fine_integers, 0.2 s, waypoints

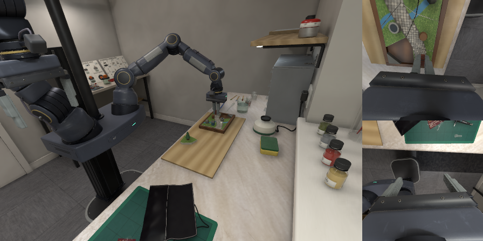R 313 -325 1118, 0 0 -100, 0 -100 0, 110. L 547 372 822, 0 0 -100, -99 13 0, 10. Base. Camera 763 -512 1253, -41 79 -47, 90 42 -9
31303,-32518,111764,31413,0,-30,11000,54707,37225,82201,-20756,23577,58,951,0,0,0

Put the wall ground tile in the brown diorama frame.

31311,-32522,111756,31414,-1,-16,11000,54669,37278,82077,-20736,23531,87,3551,19,1,6
